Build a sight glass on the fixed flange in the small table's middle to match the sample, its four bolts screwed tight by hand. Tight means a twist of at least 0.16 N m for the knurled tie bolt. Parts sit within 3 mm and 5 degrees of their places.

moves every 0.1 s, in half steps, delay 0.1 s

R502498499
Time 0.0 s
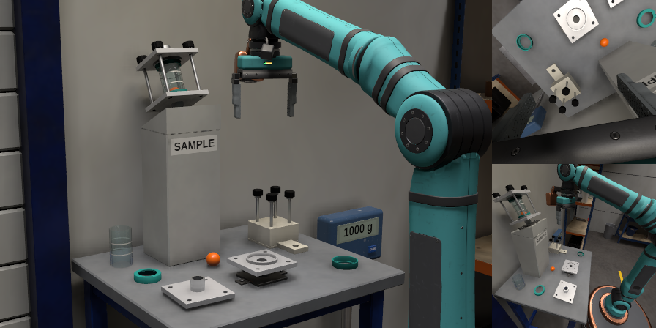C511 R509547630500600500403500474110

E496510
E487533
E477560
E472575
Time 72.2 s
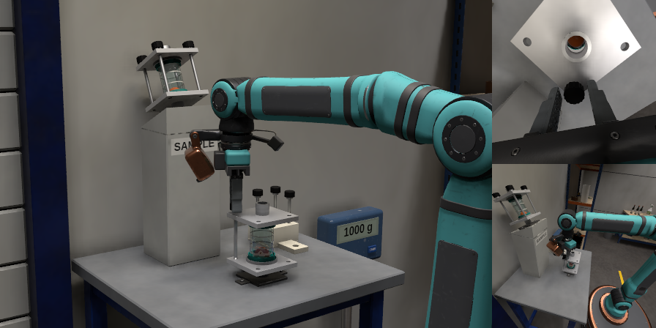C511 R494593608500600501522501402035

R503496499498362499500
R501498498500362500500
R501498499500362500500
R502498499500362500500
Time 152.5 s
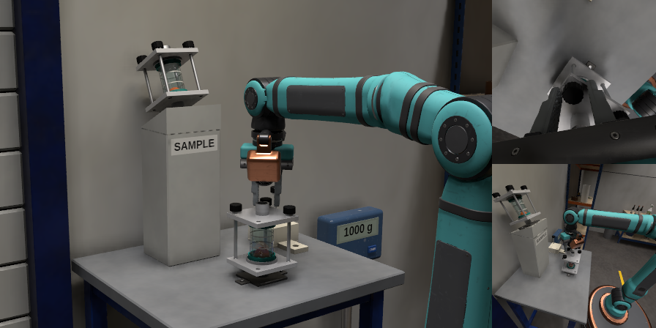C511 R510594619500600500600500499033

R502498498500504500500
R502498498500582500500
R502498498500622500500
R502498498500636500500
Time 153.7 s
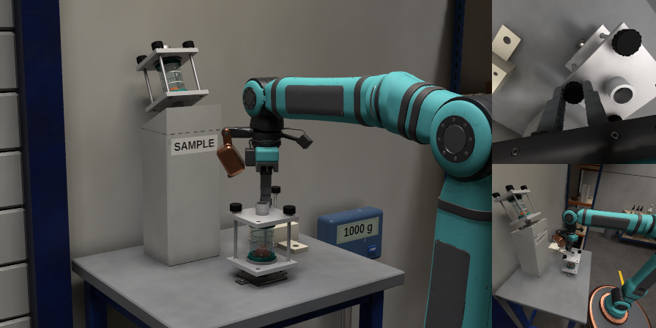C511 R510594620500600500493500400024

R504498497500642500500
R503498497500640500500
R503498498500640500500
R503498497500640500500
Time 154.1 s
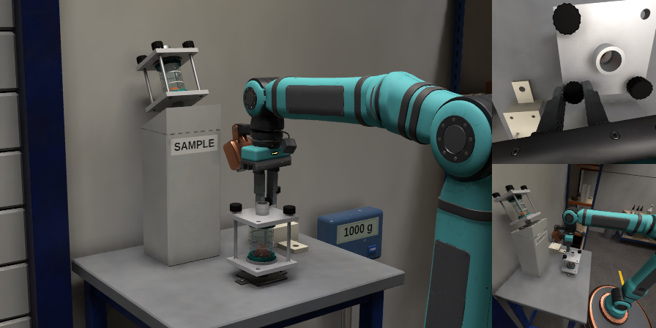C511 R510594620500600500422500437024

R502498497500642500500
R503498497500642500500
R503498496500642500500
R502498496500640500500
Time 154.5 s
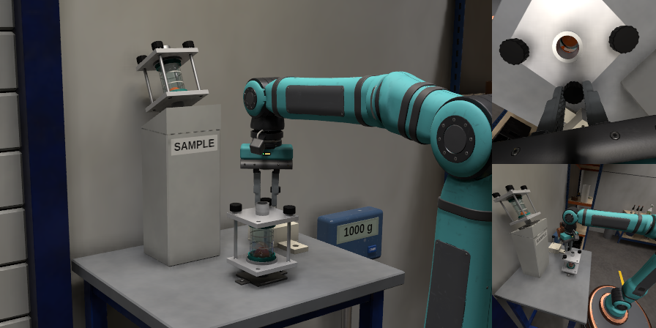C511 R510594620500600500401500513024

R501498496500640500500
R502498495500640500500
R502498496500642500500
R501498496500642500500
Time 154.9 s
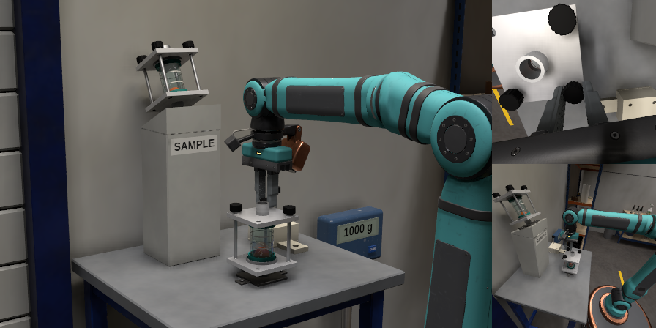C511 R510594620500600500441500581024

R502498497499642502500
R501498496499642502500
R502498498500642502500
R502498498500616500500
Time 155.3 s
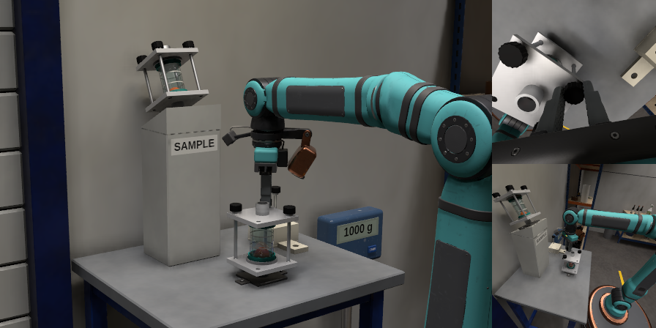C511 R510594620500600500517500598026

R501498498500572500500
hold
hold
hold
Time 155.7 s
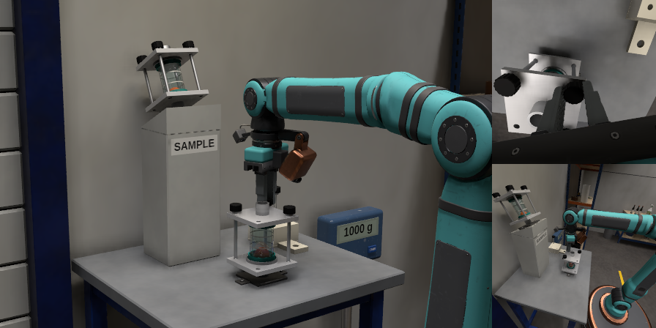C511 R510594619500600500554500584025

hold
R501498497500502500511
hold
hold
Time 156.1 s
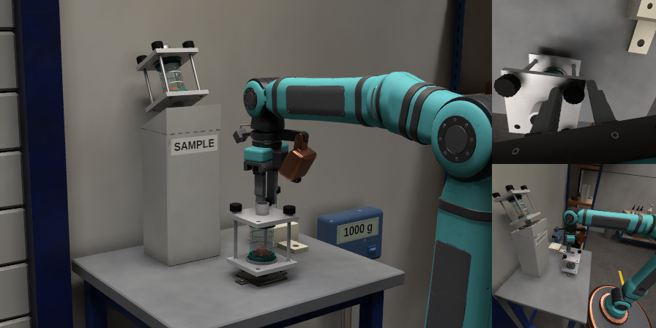C511 R510594619500600500555500584036

R502498499500502500500
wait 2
R502496499
R502482499
R503464501500496500500
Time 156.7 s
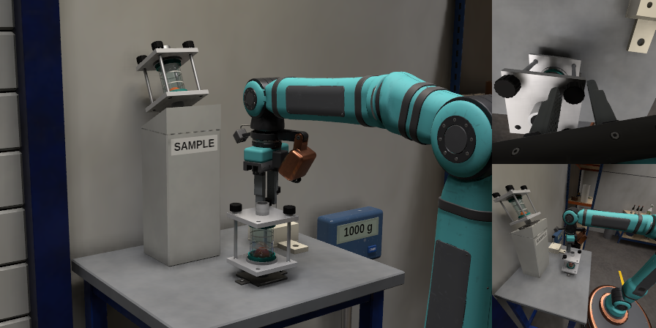C511 R510594619500600500556500583036

R510446518500476500500
R518440541500452500500
R529452576500424500500
R536470608500404500500
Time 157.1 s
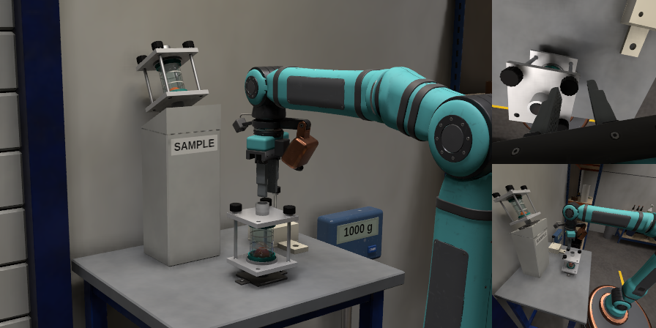C511 R511587622500600500546500589036

R537488629500390500500
R535500638502386500506
R528506639502384500500
R521508639502384498500
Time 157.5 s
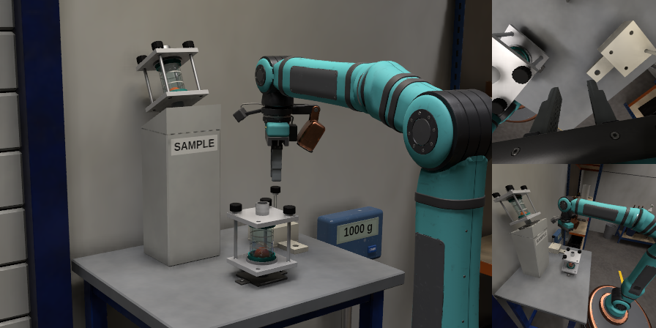C511 R516584642499600499489501599037

R511512636502384499500
R503514632503384499500
R498520618503390500500
R492524602503398500500
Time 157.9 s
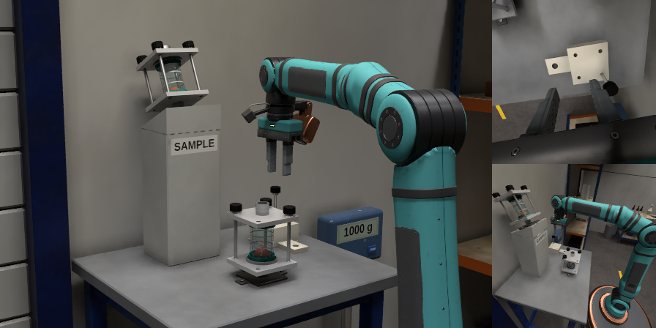C511 R519586665500600499430500571042

R493528572502420499500
R494526544500444500500
R497518520500468500500
hold
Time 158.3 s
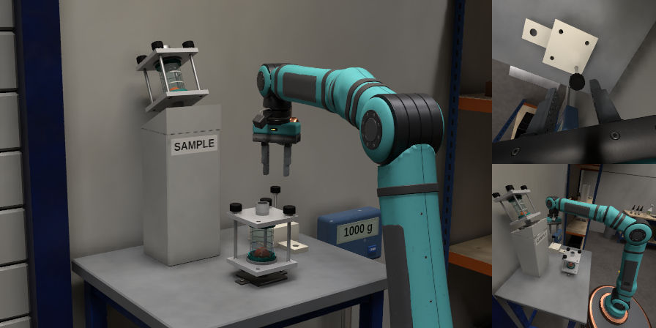C511 R518590679500600500404500528042

hold
hold
hold
R502510500
R502524500
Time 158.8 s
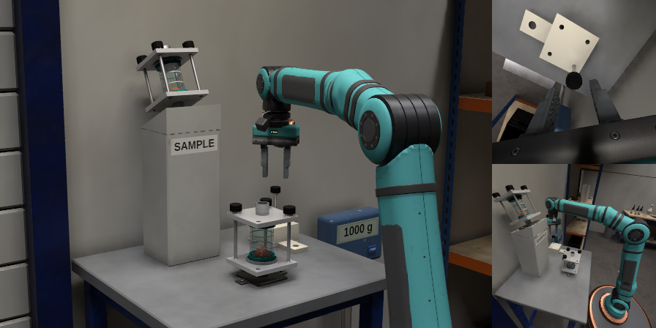C511 R518592680500600500402500522042

R502538500
R502544500
R502538498
R502532498
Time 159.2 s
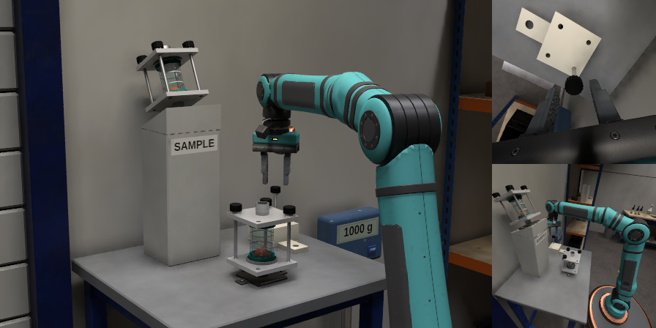C511 R518597680500600500402500522042

hold
hold
hold
hold
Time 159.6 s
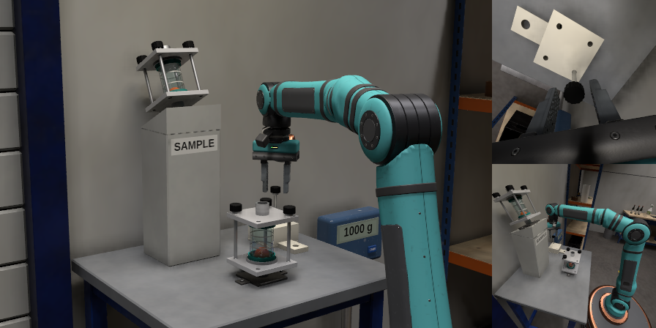C511 R518601680500600500402500522042

R500498498500500500460
R500498498500500500460
R502498498500500500464
hold
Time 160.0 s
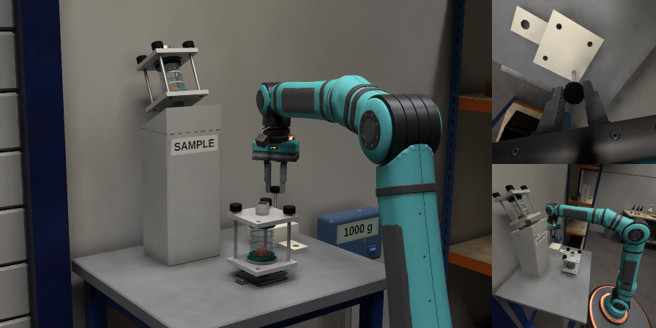C511 R518601680500600500402500522024

R502498500
hold
hold
R502482498
R502462498
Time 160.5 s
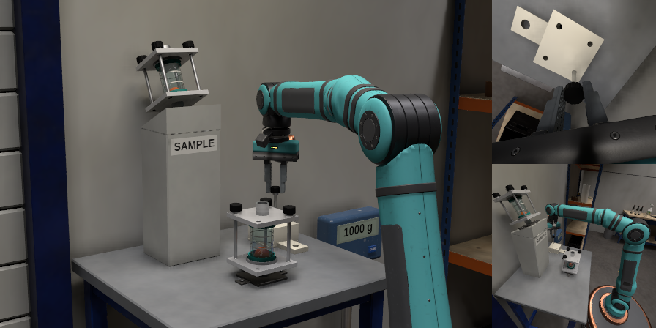C511 R518601680500600499402500522024

R502430498
R501402494502496500500
R504380474500482500500
R507370449500466500500
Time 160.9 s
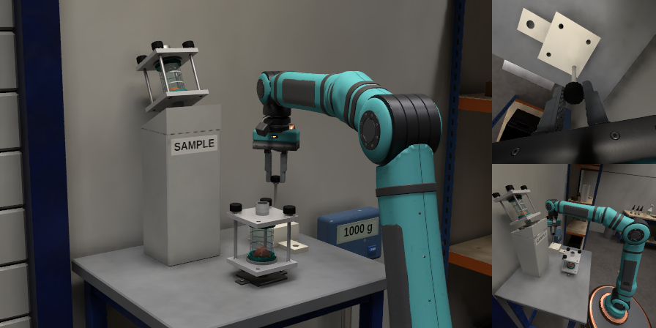C511 R518592680500600500402500522024

R510376415500448500500
R510392387500436500500
R508412367500428500500
R505428356500422500500
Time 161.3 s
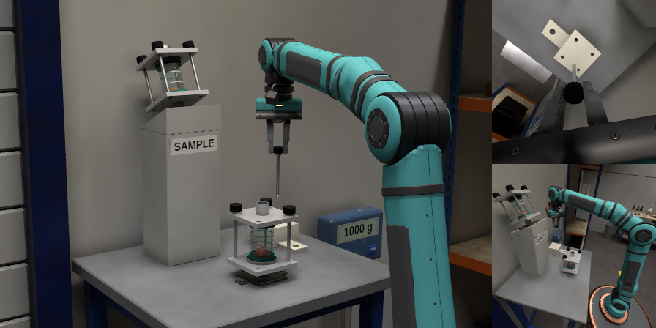C511 R519572669500600500400500496024

R497442350500420500500
R493452347500418500500
R488460345498416499500
R482468343497412501500
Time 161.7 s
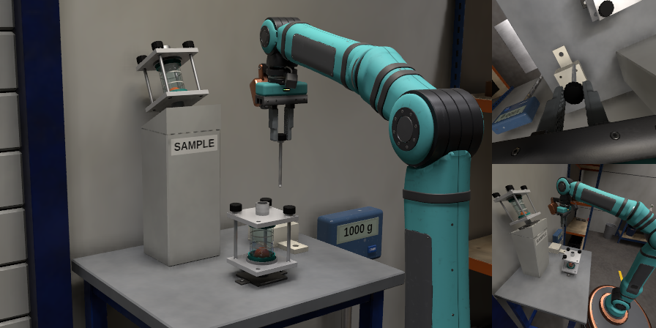C511 R519562645500600501412501452024

R477474342497410500500
R471482343499408501500
R465492345498406501500
R459502351498406501500
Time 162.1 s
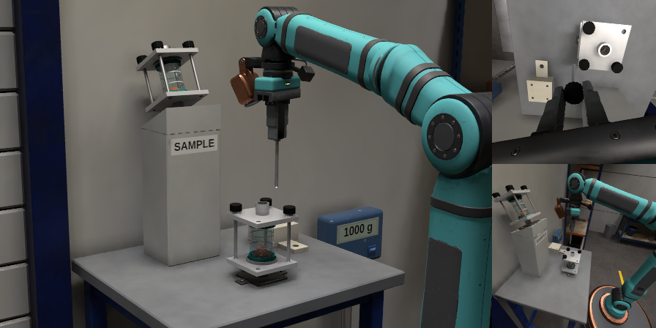C511 R515557619500600501447501415024

R457518370498410501500
R461532395498420501500
R471538430498440500500
R483538461498460500500
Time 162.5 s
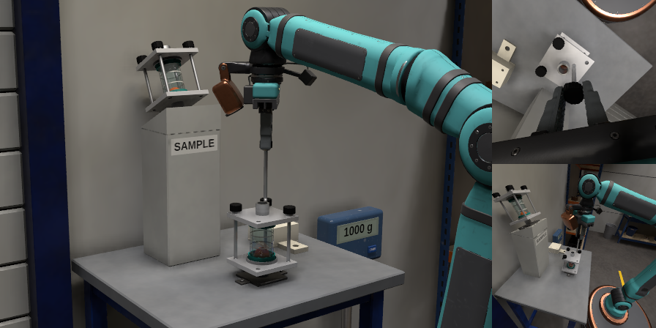C511 R508559596500600501497501400024

R491526482500478500500
hold
R499504496
hold
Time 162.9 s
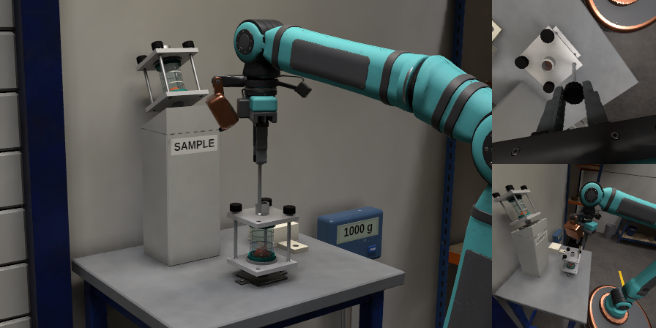C511 R506565592500600500515500401024

hold
hold
R502504498
R500510498498500500500
R500516498
